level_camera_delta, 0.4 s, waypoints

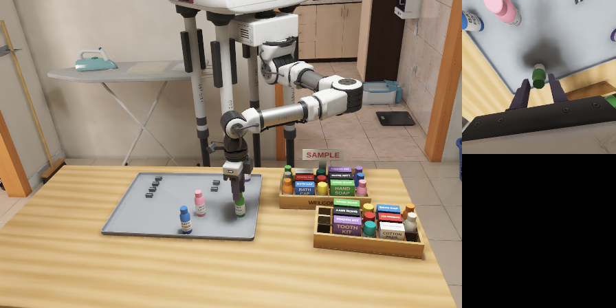R -26 669 963, 0 100 -1, 32 1 95, 37. Base. Camera 759, -4 49 87, 100 7 0

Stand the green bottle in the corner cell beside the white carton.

R500500500500500500474 B500500500
